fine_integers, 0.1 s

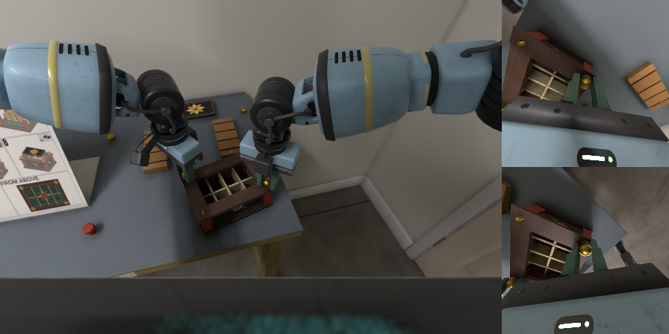R 426 -37 93, 0 0 -100, -40 -92 0, 21. L 451 154 93, 0 0 -100, 67 74 0, 22. Base. Head 0 50. Camera 92 0 541, 64 0 -76, 0 -100 0
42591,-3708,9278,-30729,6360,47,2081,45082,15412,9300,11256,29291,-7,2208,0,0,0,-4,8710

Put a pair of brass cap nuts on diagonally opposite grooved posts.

42686,-3794,9090,-28106,14131,3,48,45081,15404,9100,18473,25406,105,0,4,7,0,25,8696
